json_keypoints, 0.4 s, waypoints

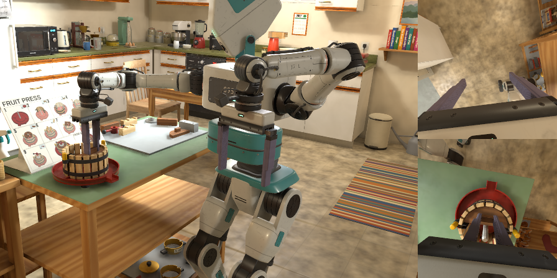R 498 -355 114, 0 0 -100, 98 21 0, 34. L 493 355 244, 0 0 -100, 0 -100 0, 128. Base. Camera 1245 932 630, -70 -65 -30, -69 72 4
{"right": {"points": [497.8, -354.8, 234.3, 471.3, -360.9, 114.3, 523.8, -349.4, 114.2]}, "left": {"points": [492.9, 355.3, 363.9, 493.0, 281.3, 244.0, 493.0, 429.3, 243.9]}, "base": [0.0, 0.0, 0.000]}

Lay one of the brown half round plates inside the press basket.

{"right": {"points": [497.3, -354.7, 188.6, 475.9, -359.7, 68.7, 518.7, -350.3, 68.6]}, "left": {"points": [492.9, 355.3, 364.0, 493.0, 281.2, 244.0, 493.0, 429.2, 244.0]}}
